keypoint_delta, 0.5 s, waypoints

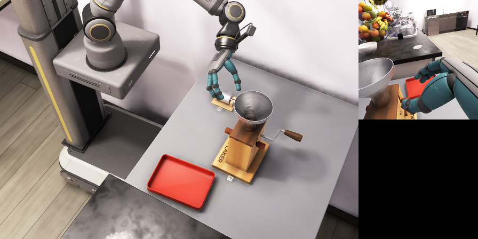R 126 846 713, 40 61 -68, -85 -2 -52, 46, tips 13 13 105, 18 71 106, 4 72 105. Camera 1852, -1 81 59, 100 1 0

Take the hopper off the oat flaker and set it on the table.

R536527485507488488471490484t500488499i500506499m500504500
